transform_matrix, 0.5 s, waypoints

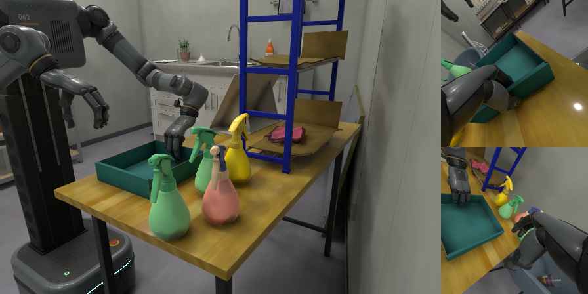R 557 -179 217, 4 4 -100, 87 50 5, 64, tips 16 6 123, 27 87 125, 6 87 124, -16 87 121. L 553 142 28, -1 0 -100, -1 100 0, 3, tips 16 -39 122, 25 -58 125, 6 -59 124, -14 -60 120. Base. Camera 1250 -613 413, -53 78 -34, 83 56 -1
right matrix: -0.499 0.866 0.042 0.557 0.867 0.497 0.037 -0.179 0.011 0.055 -0.998 0.217; gripper: 0.064; thumb: 0.016 0.006 0.123; index: 0.027 0.087 0.125; middle: 0.006 0.087 0.124; ring: -0.016 0.087 0.121
left matrix: -1.000 -0.010 -0.007 0.553 -0.010 1.000 0.000 0.142 0.007 0.000 -1.000 0.028; gripper: 0.003; thumb: 0.016 -0.039 0.122; index: 0.025 -0.058 0.125; middle: 0.006 -0.059 0.124; ring: -0.014 -0.060 0.120
base: 0.000 0.000 0.000

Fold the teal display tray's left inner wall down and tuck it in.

right matrix: -0.500 0.865 0.044 0.557 0.866 0.499 0.032 -0.179 0.006 0.054 -0.999 0.217; index: 0.027 0.086 0.125; ring: -0.017 0.087 0.121
left matrix: -1.000 0.003 -0.007 0.604 0.003 1.000 0.001 0.142 0.007 0.001 -1.000 0.023; gripper: 0.000; thumb: 0.021 -0.070 0.107; index: 0.022 -0.039 0.116; middle: 0.006 -0.051 0.120; ring: -0.014 -0.057 0.119
